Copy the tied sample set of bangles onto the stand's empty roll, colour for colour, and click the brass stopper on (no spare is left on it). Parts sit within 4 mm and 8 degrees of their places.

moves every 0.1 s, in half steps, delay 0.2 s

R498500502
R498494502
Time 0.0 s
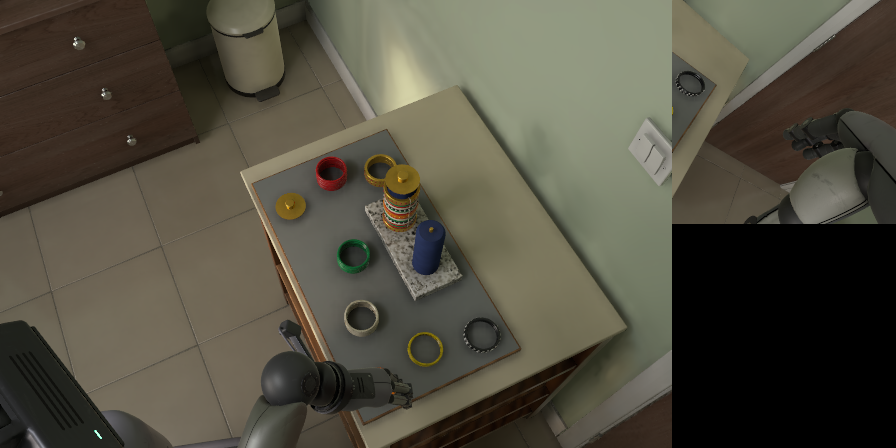C562 R505743305500600500599500515081t513490603i518589604m503590605r489590602e454707230

R500484502e500484500
R500466502e500466500
R500450502e500452500
R498436502e498446502
R498438500e498446502
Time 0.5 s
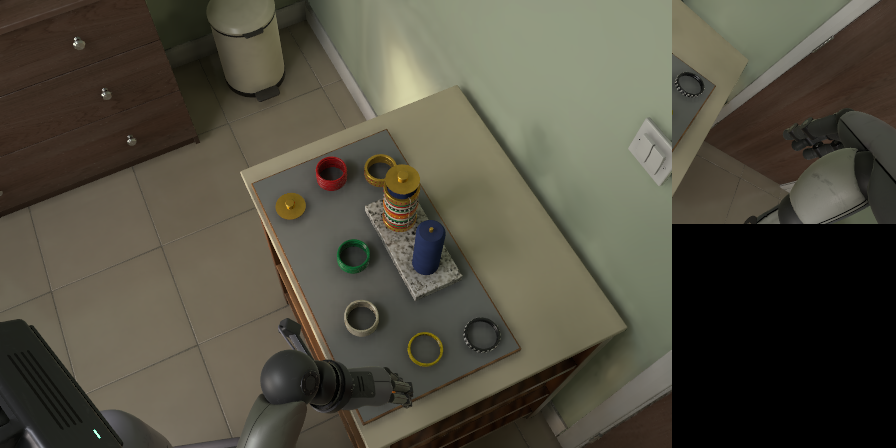C562 R505741305500600500599500515081t513490603i518589604m503590605r489590602e454705230

R498440500e498446500
R500446502e500448500
R500448502e502448500
R500446502e502448500
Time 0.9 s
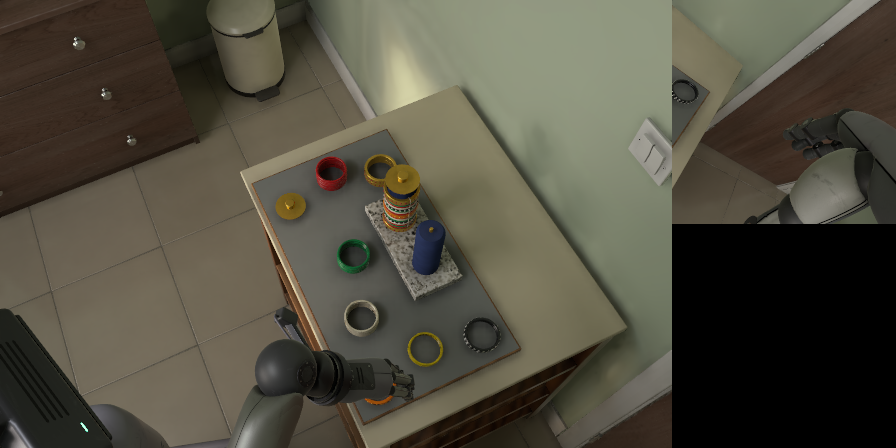C562 R505731305500600500599500515081t513490603i518589604m503590605r489590602e454696231

R498446502e500446500
R498448502e500446500
R498456502e500448498
R500470502e502458498
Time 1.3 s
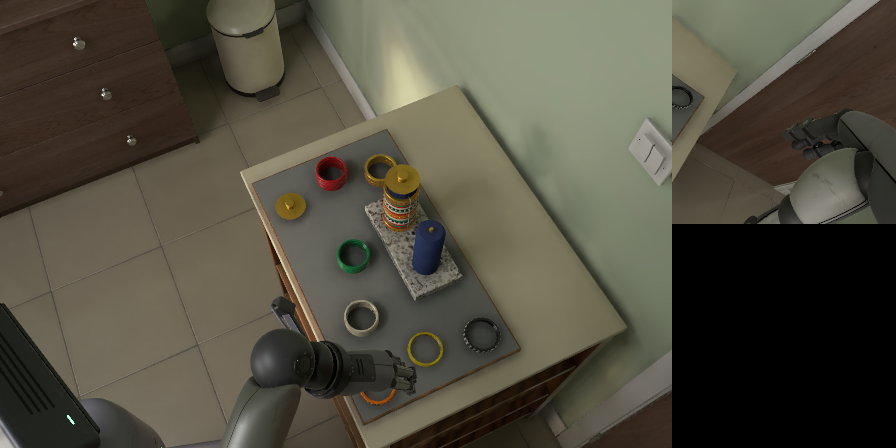C562 R505722305500600500599500515081t513490603i518589604m503590605r489590602e454687231

hold
hold
hold
R498498500
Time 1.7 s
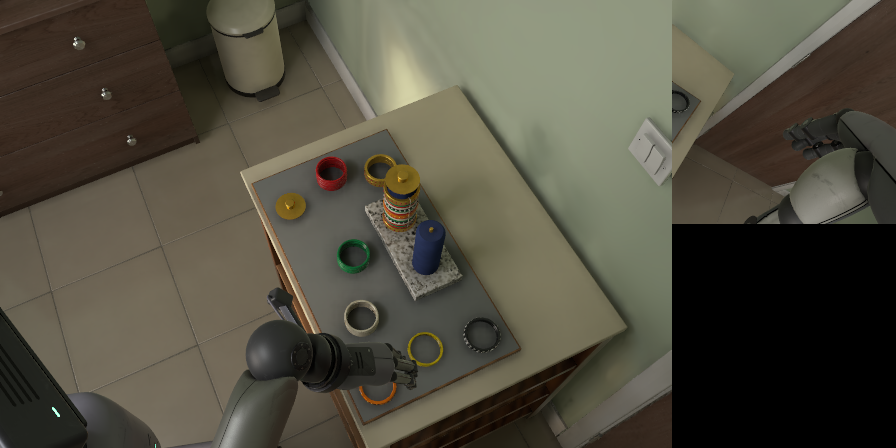C562 R505716305500600500599500515081t513490603i518589604m503590605r489590602e455680230

hold
hold
B500502501
B501510504
B502521509
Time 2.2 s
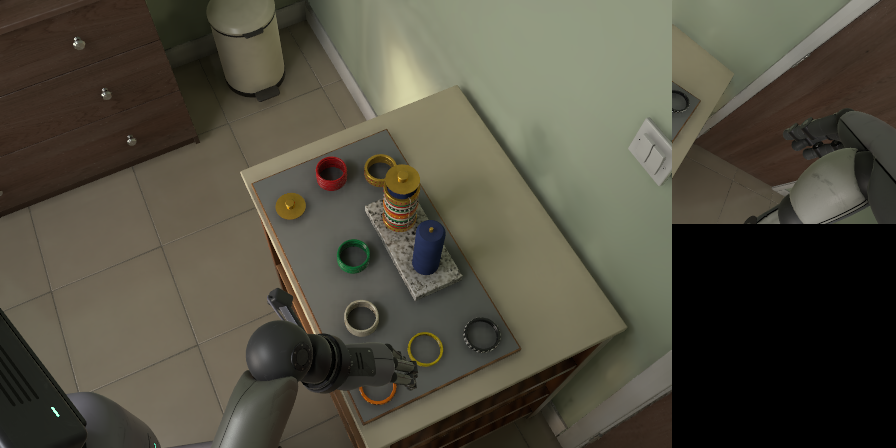C562 R505716305500600500599500515081t513490603i518589604m503590605r489590602e454680230

B503532514
B504541518
B505550522
B505557525
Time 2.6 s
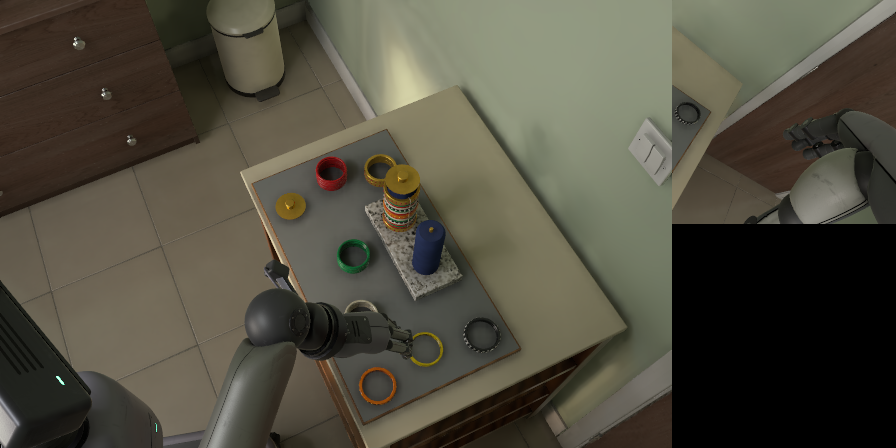C562 R503716318500600501598500518081t513490603i518589604m503590605r489590602e455680240

B505562527
R498498504 B505565529
B505567530
B505566530
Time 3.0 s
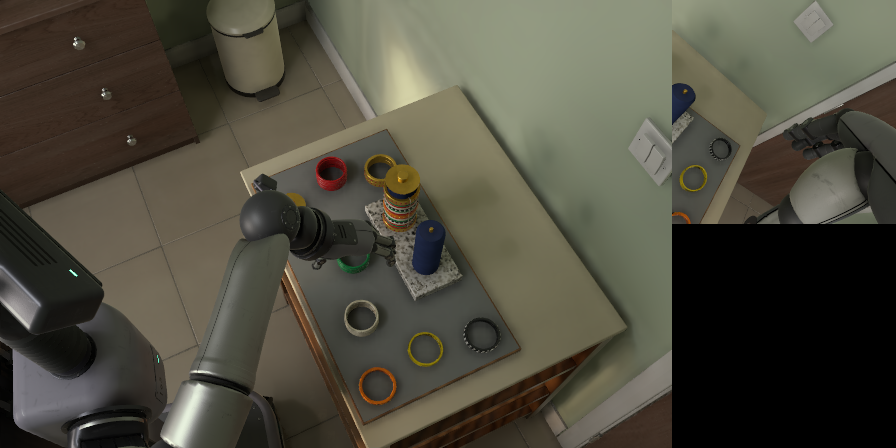C562 R498716352500600500597500525081t513490603i518589604m503590605r489590602e456680268

B505564528
B505560526
B505555524
B504548522
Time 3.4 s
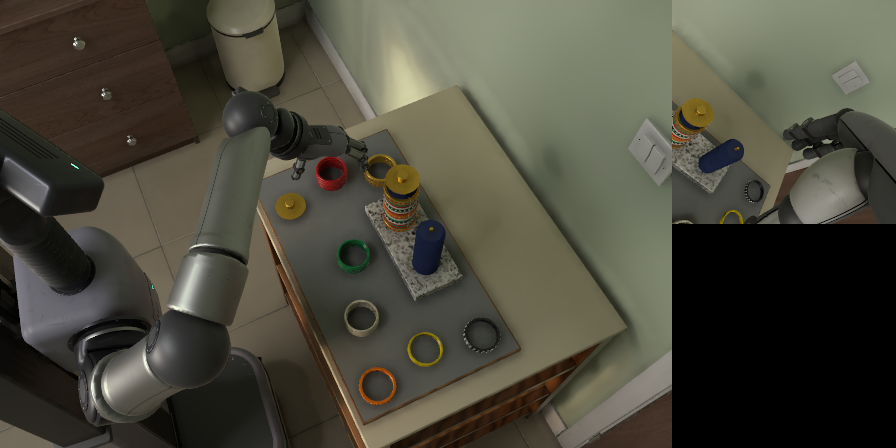C562 R489716389500600500594500534081t513490603i518589604m503590605r489590602e455680302

B503539518
B503529513
B502519508
hold
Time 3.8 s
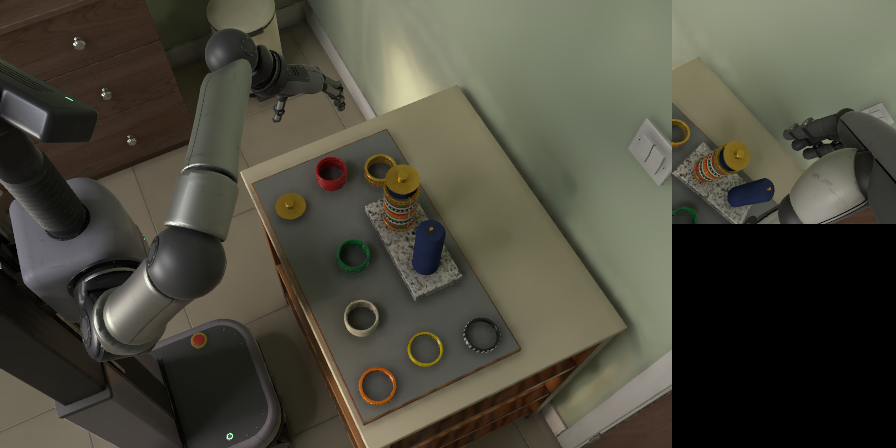C562 R481716415500600500592500539081t513490603i518589604m503590605r489590602e451680327

hold
hold
hold
hold
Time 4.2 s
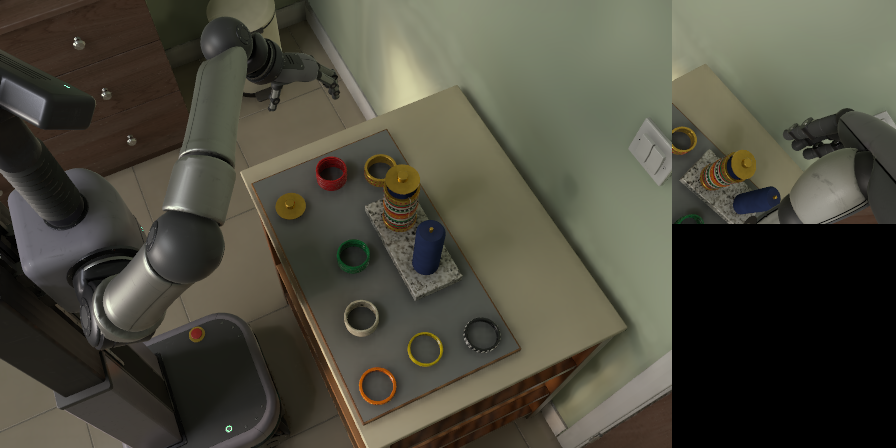C562 R479716418500600500592500540081t513490603i518589604m503590605r489590602e451680333

hold
hold
hold
R503518494502502500500t500502501i500498501m500497500r500497500
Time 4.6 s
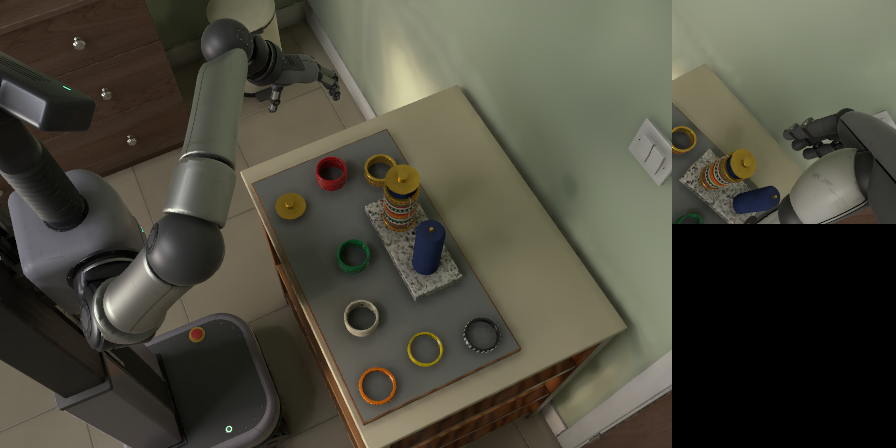C562 R479716418500600500592500540081t513490603i518589604m503590605r489590602e451680333

R507540491506502501500t500511503i500494502
R516572484514506502500t500502501i500498501
R523598476520508502500
R525616471526512503500
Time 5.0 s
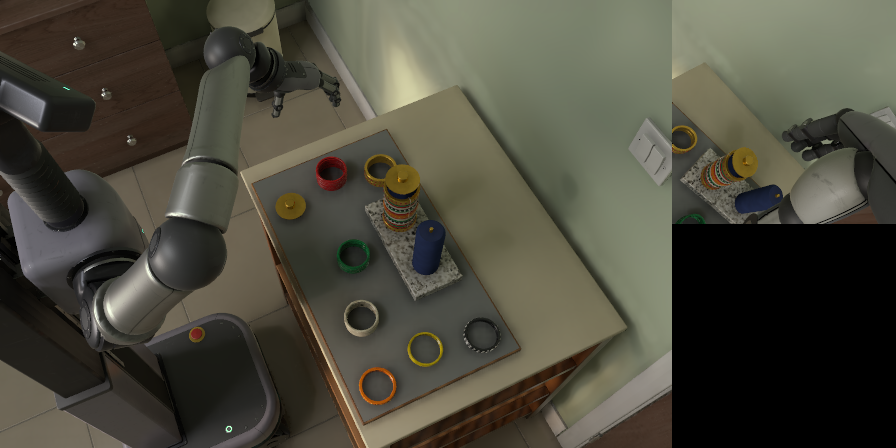C562 R480720417500600502592500539079t513494605i518586605m503587605r490587602e451680332

R526622469530512505500
R525624471534514506500
R525626471536516506500
R526628469538516504500
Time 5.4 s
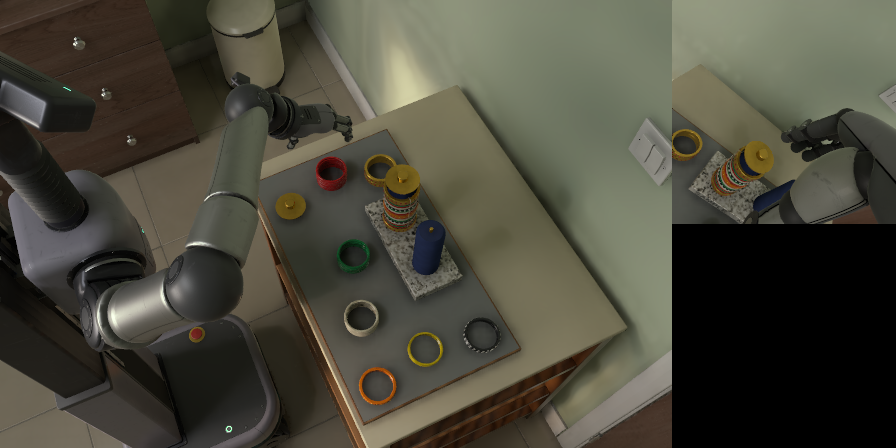C562 R485739413498598517594496533081t512492604i518586605m503587605r490587602e456685324

R524628468538516506500
R524626468540516506500
R521626470540516506500e555602458
R523626470538516504500e555624456
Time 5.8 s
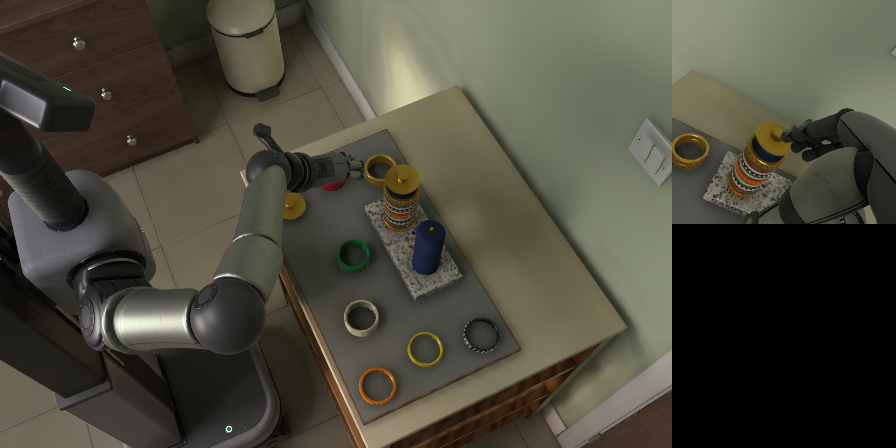C562 R490760408498592538597493522081t512492604i518586605m503587605r490587602e462693316

R523626470536516504500
R525624471532514504500
R523620472528512503500
R519602478520510502500
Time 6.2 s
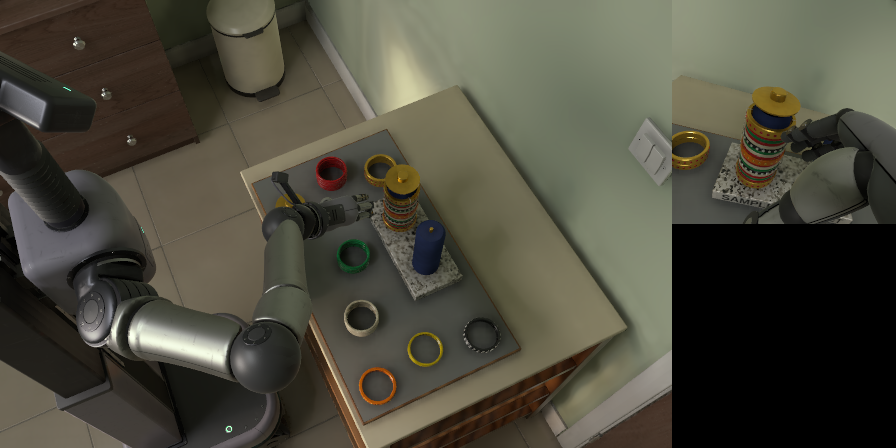C562 R494782404499582557599493512081t512492604i518586605m503587605r490587602e471712309

R514578483514506502500
R507544491
R502520496
hold
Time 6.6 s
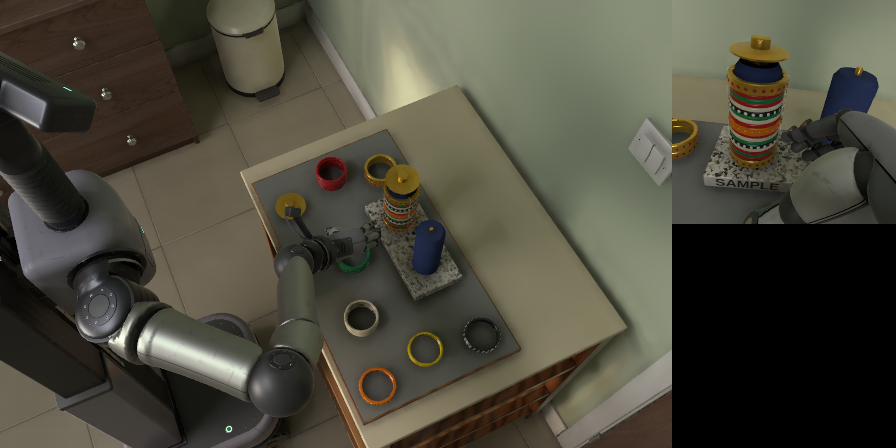C562 R497798400501575566600494506081t512492604i518586605m503587605r490587602e474729306

hold
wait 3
R500496502
R500496504
hold
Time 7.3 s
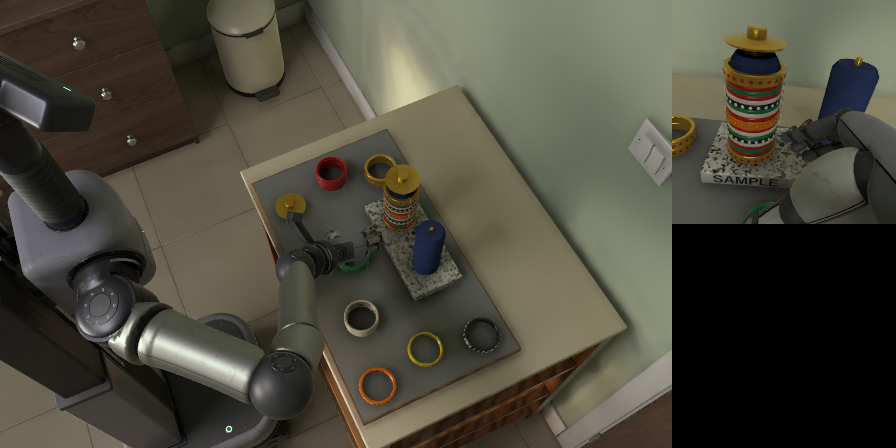C562 R498800400501574567600494505081t512492604i518586605m503587605r490587602e474731305

R498498502
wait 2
R492502521t500498499i500503499m500502500r500502500
R485506547500502498500
R481512582500506498500i500502499
